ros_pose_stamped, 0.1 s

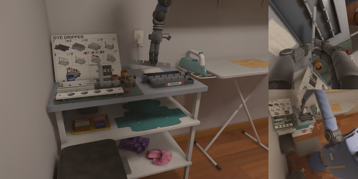R 94 -1021 125, 13 9 -99, 59 79 15, 0, tips 0 -13 176, 15 10 178, -15 11 177. Base. Camera 619 -34 402, -34 -86 -39, -93 37 0
pose: {position: {x: 0.0941, y: -1.0210, z: 0.1253}, orientation: {x: 0.316, y: 0.945, z: 0.065, w: 0.049}}
gripper: {position: 0.0004}
thumb: {thumb_x: 0.0000, thumb_y: -0.0126, thumb_z: 0.1760}
index: {index_x: 0.0152, index_y: 0.0100, index_z: 0.1778}
middle: {middle_x: -0.0152, middle_y: 0.0107, middle_z: 0.1772}
base: {forward: 0.0000, left: 0.0000, turn_left: 0.000}

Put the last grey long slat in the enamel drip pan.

pose: {position: {x: 0.0578, y: -1.0213, z: 0.1116}, orientation: {x: 0.212, y: 0.975, z: 0.063, w: 0.032}}
gripper: {position: 0.0000}
thumb: {thumb_x: 0.0000, thumb_y: 0.0029, thumb_z: 0.1691}
index: {index_x: 0.0152, index_y: -0.0019, index_z: 0.1727}
middle: {middle_x: -0.0152, middle_y: -0.0001, middle_z: 0.1726}
